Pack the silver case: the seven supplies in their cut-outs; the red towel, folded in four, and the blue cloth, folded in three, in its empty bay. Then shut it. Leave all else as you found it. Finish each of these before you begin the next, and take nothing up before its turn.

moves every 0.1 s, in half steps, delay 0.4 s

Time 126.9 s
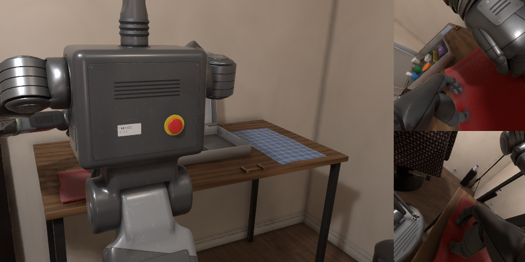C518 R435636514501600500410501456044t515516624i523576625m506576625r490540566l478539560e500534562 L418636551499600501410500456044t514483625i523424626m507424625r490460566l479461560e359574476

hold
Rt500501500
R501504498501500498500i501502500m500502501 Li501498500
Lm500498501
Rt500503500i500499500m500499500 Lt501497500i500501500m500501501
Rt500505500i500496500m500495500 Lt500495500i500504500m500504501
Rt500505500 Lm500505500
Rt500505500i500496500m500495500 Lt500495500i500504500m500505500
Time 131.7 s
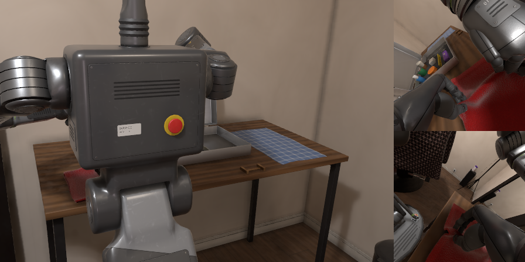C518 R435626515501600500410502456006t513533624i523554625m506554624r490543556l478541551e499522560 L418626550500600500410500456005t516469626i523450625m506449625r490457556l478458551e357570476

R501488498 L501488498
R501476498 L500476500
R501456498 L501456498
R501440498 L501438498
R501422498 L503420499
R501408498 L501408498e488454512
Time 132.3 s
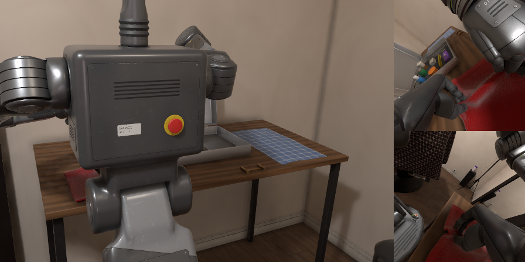C518 R435624515501600501410502456006t513533624i523554625m506554624r490543556l478541551e499520560 L418624551500600500410500456005t516469626i523450625m506449625r490457556l478458551e356570476

R502402496 L501402498e488448512
R502400496 L501400498
R501402498 L501402498
R501404498 L502402501
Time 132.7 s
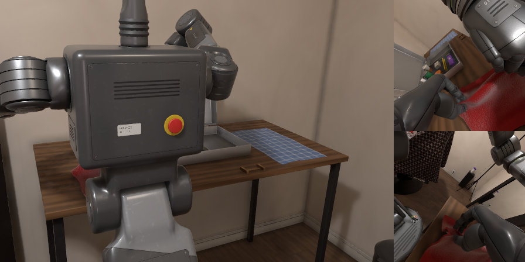C518 R435609515501600501410501456006t513533624i523554625m506554624r490543556l478541551e499503554 L418609551500600500410500456005t516469626i523450625m506449625r490457556l478458551e354563477

R501412498 L502410501
R501422498e514432419 L503422499
R503442499e519460447 L501442498
R503462499e518478471 L502460501
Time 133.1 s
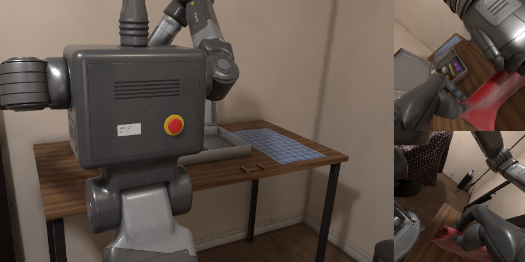C518 R435589515501600501410501456006t513533624i523554625m506554624r490543556l478541551e499478537 L418590551500600500410500456005t516469626i523450625m506449625r490457556l478458551e352553480

R502480501e507488484 L502480501
Re502496495
hold
hold
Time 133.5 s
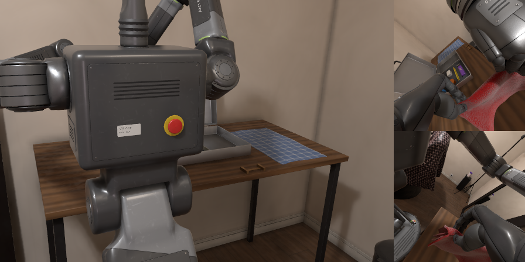C518 R435577515501600501410502456006t513533624i523554625m506554624r490543556l478541551e503468524 L418577550500600500410500456005t516469626i523450625m506449625r490457556l478458551e353548481

hold
hold
hold
L503498499
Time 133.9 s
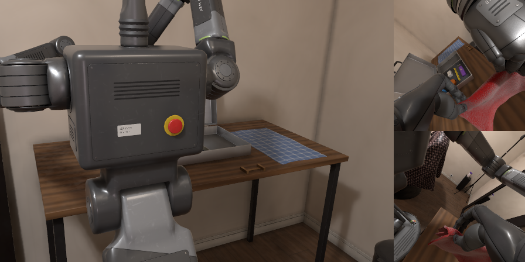C518 R435576515502600500410502456006t513533624i523554625m506554624r490543556l478541551e503468523 L418577551500600500410500456005t516469626i523450625m506449625r490457556l478458551e353547482

hold
hold
hold
B500497500
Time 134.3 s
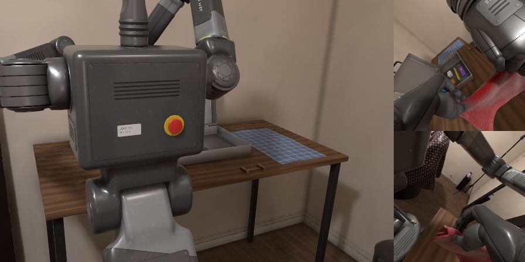C518 R435576515501600500410501456006t513533624i523554625m506554624r490543556l478541551e503468523 L418577551500600500410500456005t516469626i523450625m506449625r490457556l478458551e353547482

B501491500
B502485500
B502479500
B502474500
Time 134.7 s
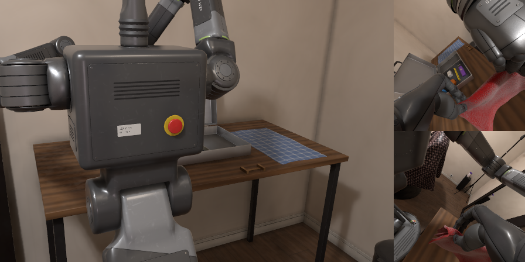C518 R435576515502600500410502456006t513533624i523554625m506554624r490543556l478541551e503468524 L418577551500600500410500456005t516469626i523450625m506449625r490457556l478458551e353547482

B503468500
B504464499
B504459499
B505454499
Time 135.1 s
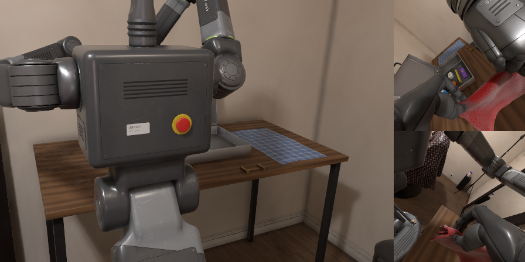C518 R442576520502600500410502456006t513533624i523554625m506553624r490543556l478541551e511468528 L426577556500600500410500456005t516469626i523450625m506449625r490457556l478458551e361547487

B505450500
B506447500
B506443499
B506440499
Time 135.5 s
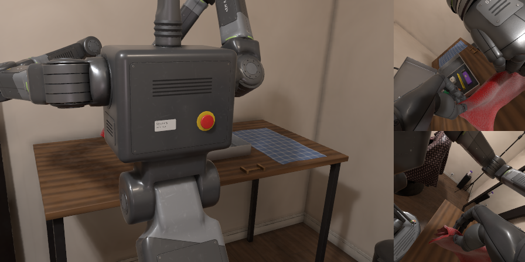C518 R457576529502600501410502456006t513533624i523554625m506553624r490543556l478541551e526468538 L441577565500600500410500456005t516469626i523450625m506449625r490457556l478458551e376547497

B506437499
B507435500
B507434499
B507432499
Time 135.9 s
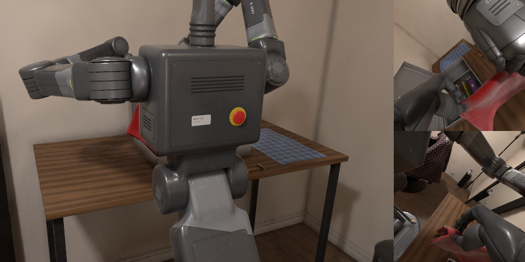C518 R478576543502600500410502457006t513533624i523554625m506553624r490543556l478541551e547468551 L462577579500600500410500457005t516469626i523450625m506449625r490457556l478458551e397547510

B507432499
B507432500
B506433500
B506432499
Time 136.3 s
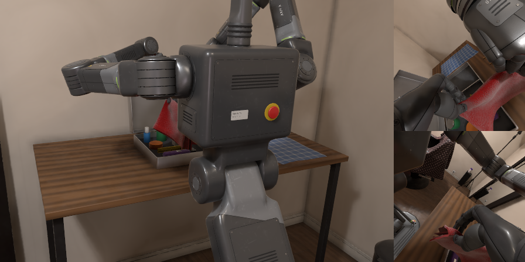C518 R503576559502600500410502457006t513533624i523554625m506553624r490543556l478541551e572468567 L487577595500600500410500457005t516469626i523450625m506449625r490457556l478458551e421547526

B507434499
B507436499
B506440500
B506443500
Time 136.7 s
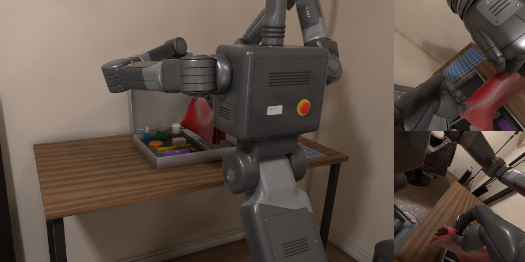C518 R529576575501600500410501457006t513533624i523554625m506553624r490543556l478541551e597468583 L513577611500600500410500457005t516469626i523450625m506449625r490457556l478458551e447547542

B506446499
B505449499
B504453499
B504456500
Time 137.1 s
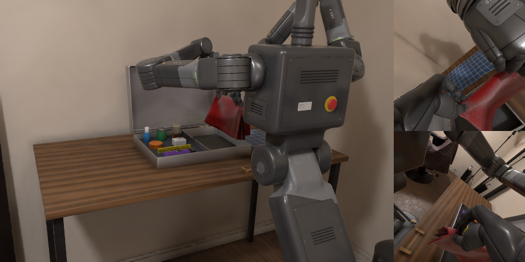C518 R552576590501600500410501457006t513533624i523554625m506554624r490543556l478541551e620468598 L536577626500600499410499457005t516469626i523450625m506449625r490457556l478458551e470547557

B504462500
B504467500
L497498497 B503472499
B502478500
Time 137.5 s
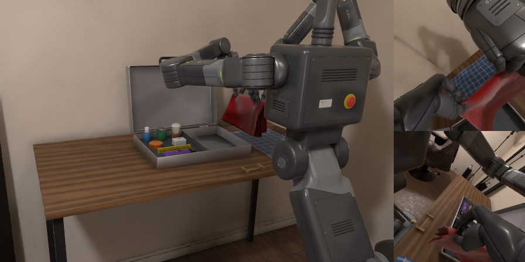C518 R571576601501600500410501457006t513533624i523554625m506554624r490543556l478541551e639468609 L555577637500600500410499457005t516469626i523450625m506449625r490457556l478458551e488547568

B501483500
B501489500
B501495500
hold
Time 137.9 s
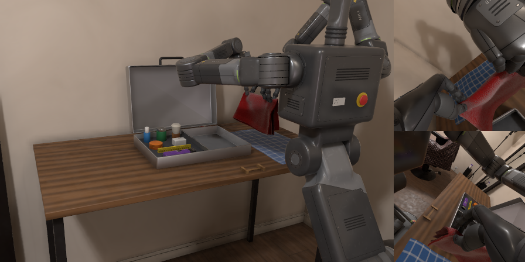C518 R581576608501600500410501457006t513533624i523554625m506554624r490543556l478541551e649468615 L565577644500600499410499457005t516469626i523450625m506449625r490457556l478458551e499547575

hold
hold
hold
hold
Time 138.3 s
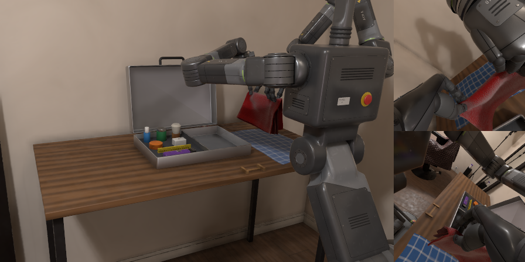C518 R584576609501600500410501457006t513533624i523554625m506554624r490543556l478541551e652468617 L568577645500600500410499457005t516469626i523450625m506449625r490457556l478458551e501547577

hold
R499504508 L497502507
R492510518e499518526 L490506517500498500500
R485518533500502500500e498530543 L482516531500496500500
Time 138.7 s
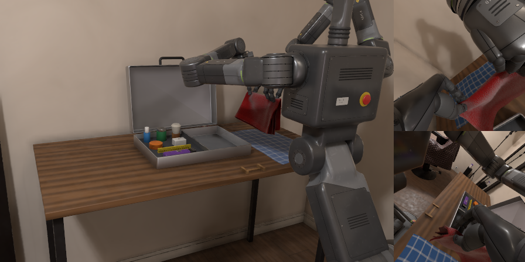C518 R583576609501600500410502457006t513533624i523554625m506553624r490543556l478541551e652468617 L567577645500600500410500457005t516469626i523450625m506449625r490457556l478458551e501547577

R480524546500504500500e494538552 L475524546502494501500
R473534560500506500500e487548558 L469534560502492501500
R467542569e484558561 L464540567500490500500
R465548570502504501500e481562557 L461546568500490500500
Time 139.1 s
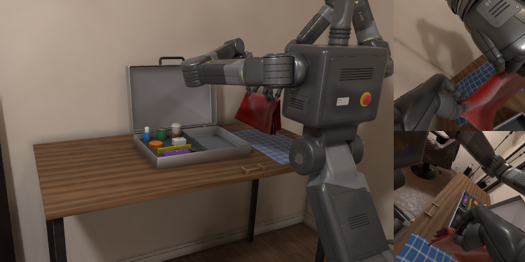C518 R582578613501600500409502457006t513533624i523554625m506554624r490543556l478541551e651471622 L566578648500600500410500456005t516469626i523450625m506449625r490457556l478458551e502548578

R466550566502504501500e477564551 L461550563502492501500
R469558554502504501500 L464558552502492501500
R470564542502504501500 L468564538
R470562517e469562534 L469562515502496501500
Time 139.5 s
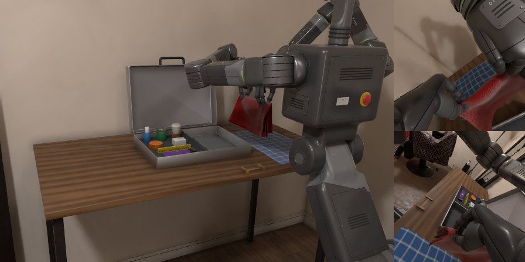C518 R575587626502600500408502460006t513533624i523554625m506554624r490543556l478541551e648482633 L558587662500600499413500451005t515469626i523450625m506449625r490457556l478458551e507551582

R468554494 L468554494
R461546478 L461546480
R453538472 L455538473
R449532471 L449532471
